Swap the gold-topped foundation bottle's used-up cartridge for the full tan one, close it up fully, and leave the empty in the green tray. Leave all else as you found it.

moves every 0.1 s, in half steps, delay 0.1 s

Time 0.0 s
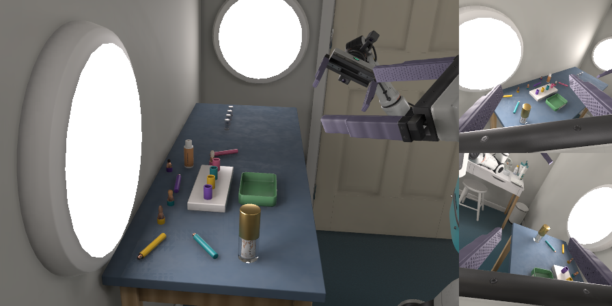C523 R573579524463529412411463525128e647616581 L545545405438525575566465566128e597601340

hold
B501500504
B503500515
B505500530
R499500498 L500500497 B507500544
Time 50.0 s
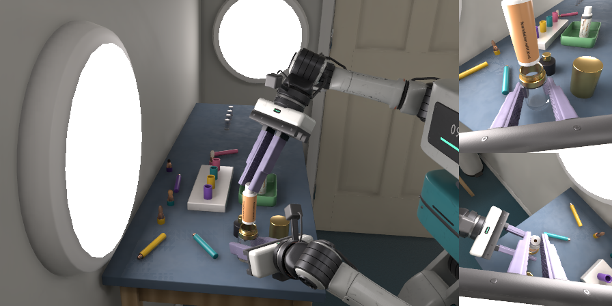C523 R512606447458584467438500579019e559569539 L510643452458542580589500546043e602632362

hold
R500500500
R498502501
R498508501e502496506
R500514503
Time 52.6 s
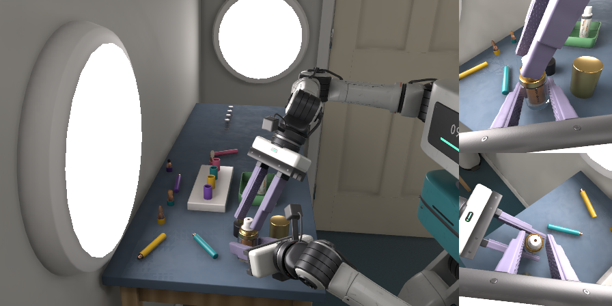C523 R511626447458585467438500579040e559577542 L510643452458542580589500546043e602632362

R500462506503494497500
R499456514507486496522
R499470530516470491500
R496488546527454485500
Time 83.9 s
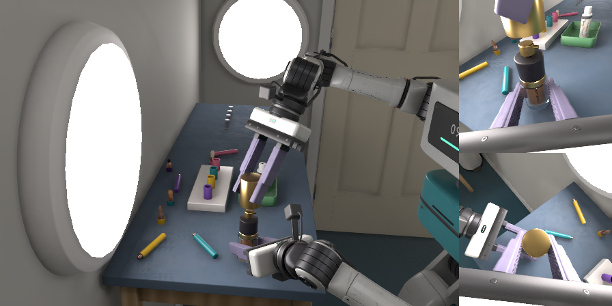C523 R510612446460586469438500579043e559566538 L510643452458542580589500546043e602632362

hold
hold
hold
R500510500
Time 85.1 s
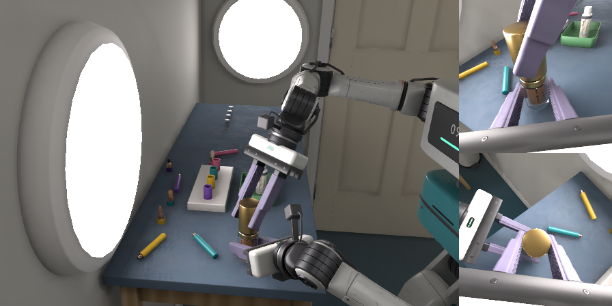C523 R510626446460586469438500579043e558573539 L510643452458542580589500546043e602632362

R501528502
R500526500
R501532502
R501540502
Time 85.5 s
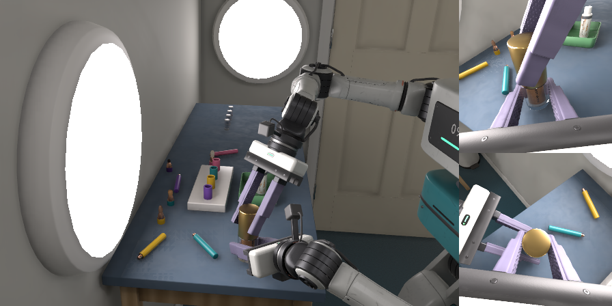C523 R510629446459586468438500579043e558574539 L511643452458542580589500546043e602632362

R501544502
R501540502
R501534502
R501522502
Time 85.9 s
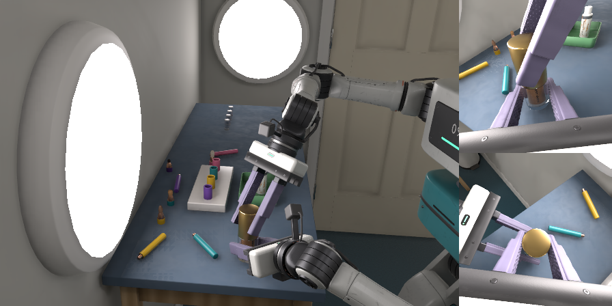C523 R510629446459585468438500579043e559574540 L511643452458542580589500547043e602632362

R501510502
R501502502
R501496502
hold
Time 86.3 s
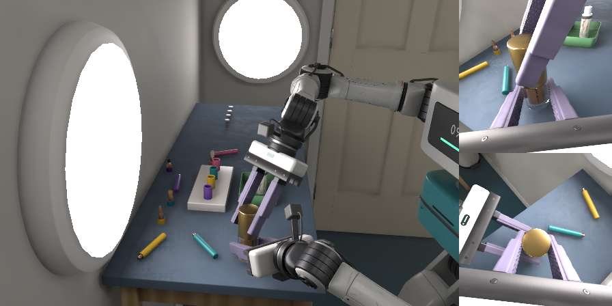C523 R510629446459586468439500579043e558574539 L511643452458542580589500546043e602632362

hold
R502496499
hold
hold
R501500502
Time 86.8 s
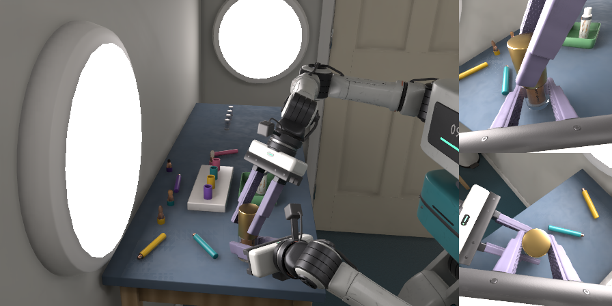C523 R510628446459586469439500579043e558574539 L511643452458542581589500546043e602632362

R501502502500498497523 L500502500498500501525
hold
hold
R503500500502500499500
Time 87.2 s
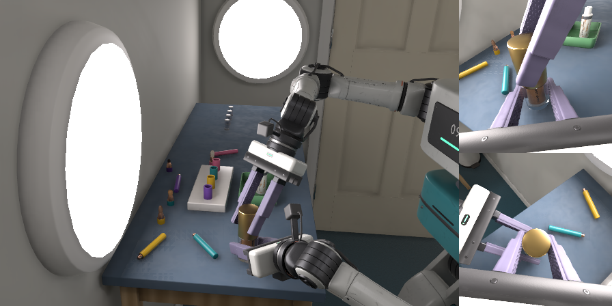C523 R510629446460586468438500578043e559574539 L511643452458542580589500546058e602632362

hold
hold
R498500501 L502500499
R503492503 L505496493
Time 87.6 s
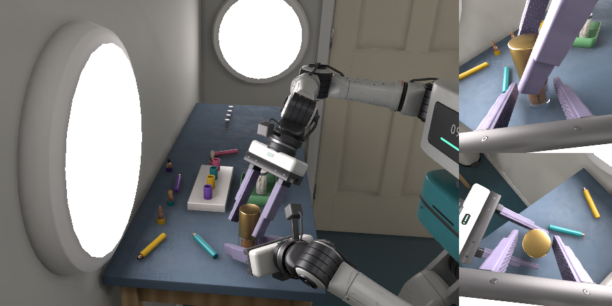C523 R510629446460586469438500578066e558574539 L511643452458542580589500546068e602632362

R509480508 L510488484
R518462514 L516476467
R526446520500500500524 L523468453499500498522
R531428523 L531460438495500497500e523480456
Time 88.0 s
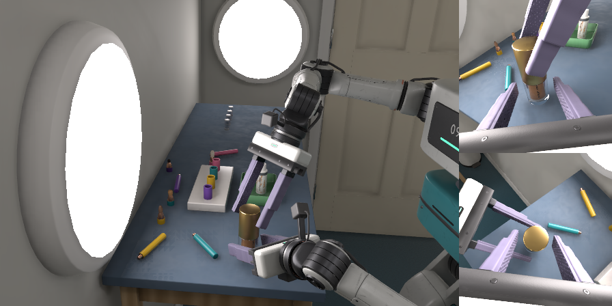C523 R514621449460586468438500578066e560570542 L514638445458543580589500546068e605630356

R535418528 L537454430490500495500
R535412528 L539452426484500490500
R532414525 L539452426478500487500
R528422523e518458514 L534458433478502487500
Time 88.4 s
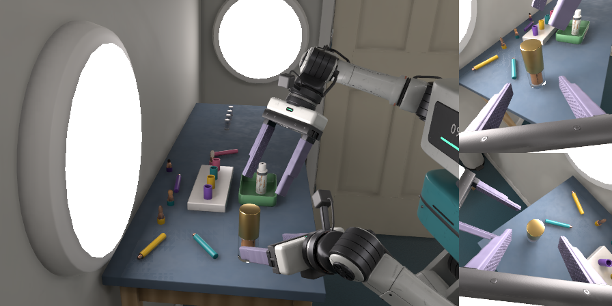C523 R521602455460586468438500579090e563562548 L522628430460554574588500547090e609621345

R524434519 L528466444481502490500
R516454512 L520476462486500493500
R509472508 L513484475492500497500
R504488505
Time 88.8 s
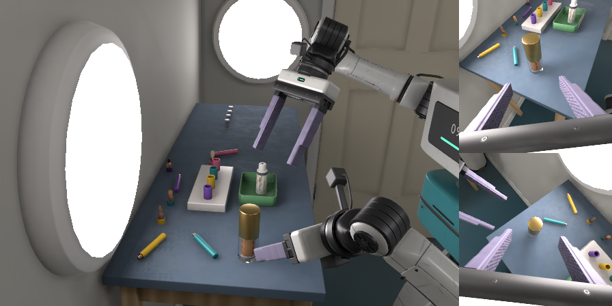C523 R525591458460586468438500578090e566556549 L527622421464564568588500547090e609614340

L500498497
hold
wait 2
L500500500499500498500
hold
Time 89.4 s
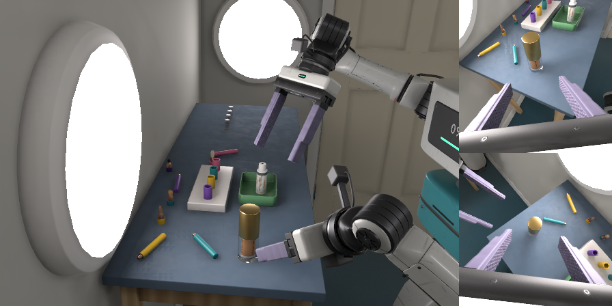C523 R525591458460586468438500578090e566556549 L527622420464564568589500547090e608614340

hold
hold
hold
hold
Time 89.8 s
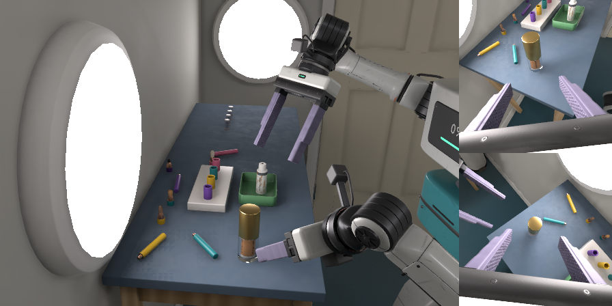C523 R525591458460586468438500578090e566556549 L527622420464565568589500547090e608613340

hold
hold
hold
hold
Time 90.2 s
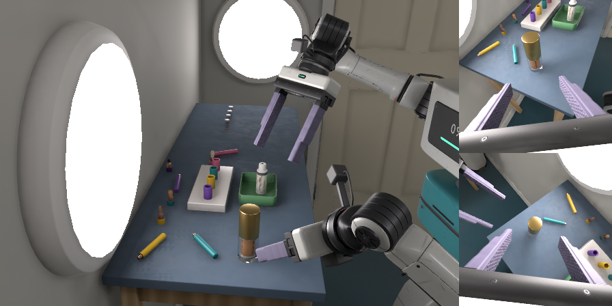C523 R525591458460586468438500578090e566556549 L527622420464565568589500547090e608613340

hold
hold
hold
hold
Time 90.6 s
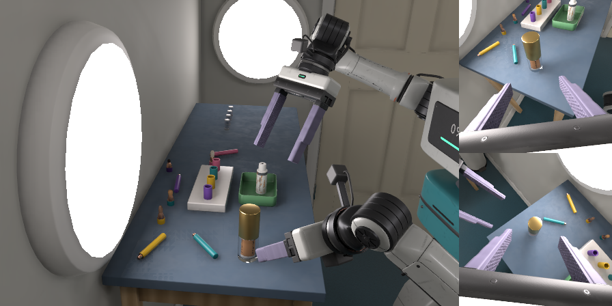C523 R525591458460586468438500578090e566556549 L527622420464565568589500547090e608613340

done
